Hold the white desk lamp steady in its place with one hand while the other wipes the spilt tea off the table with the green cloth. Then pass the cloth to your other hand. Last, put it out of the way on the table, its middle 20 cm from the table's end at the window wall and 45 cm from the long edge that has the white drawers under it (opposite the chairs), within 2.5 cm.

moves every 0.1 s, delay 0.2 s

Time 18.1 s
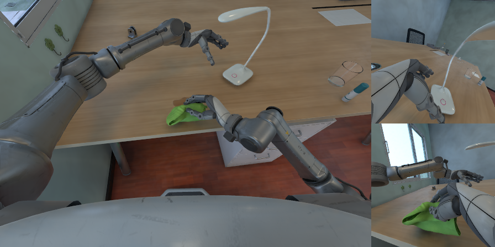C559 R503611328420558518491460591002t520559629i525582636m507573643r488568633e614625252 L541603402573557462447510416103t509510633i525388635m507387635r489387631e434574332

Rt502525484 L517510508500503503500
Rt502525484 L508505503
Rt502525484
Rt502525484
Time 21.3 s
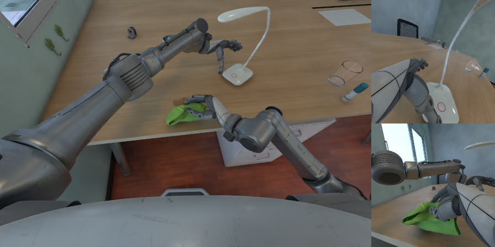C559 R503611329420558518491459591002t520559629i525582636m507573643r488568633e613625253 L558617402569559458443509418103t506538615i525359613m507358613r489358609e464573329

Rt502525484 L506508498502499500500e536489491
Rt502525484 L505511492500500500500e531492489
Rt502525484 L503513489e513504492
Rt502525484 L500507492e499513496
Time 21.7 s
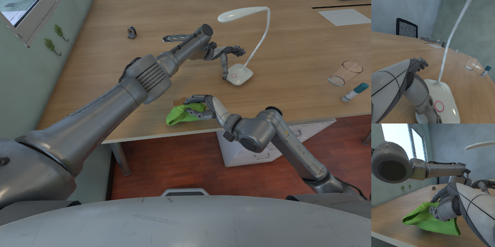C559 R503611329420558518491459591002t520559629i525582636m507573643r488568633e613626253 L562622401569559459443510418103t506538615i525359613m507358613r489358610e474571326

Rt502525484 L498500497e494510497
Rt502525484
Rt502525484
Rt502525484
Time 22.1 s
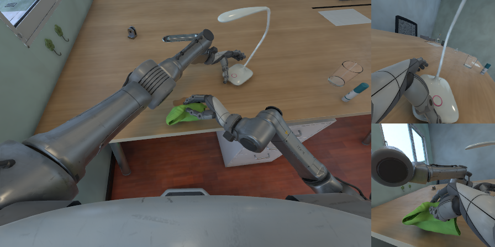C559 R503611329420558518491459591002t520559629i525582636m507573643r488568633e613626253 L563625399569559458443509418103t506538615i525359613m507358613r489358610e476574324

Rt502525484
Rt502525484
R499500500t502525484 Lt500496503i500504504m500504504r500504504
R499502500500501499500t502525484 Lt501493506i500507507m500507507r500508507
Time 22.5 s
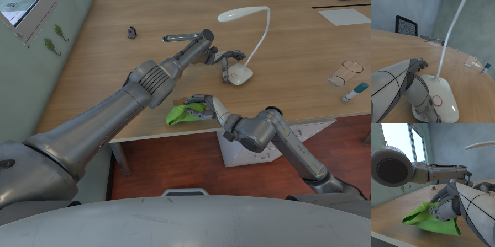C559 R503611329420558518491459591002t520559629i525582636m507573643r488568633e613626253 L563625399569559458443509418103t506538615i525359613m507358613r489358610e476574324

R498505501t502525484 Lt501490509i500510509m500510509r500510509
R498508503t502525484 Lt501488508i500511509m500511509r500511509
R498511504500501500500t502525484 Lt501489506i500511509m500511509r500511509
R497513505500502500500t502525484 Lt501492504i500504503m500505504r500506505
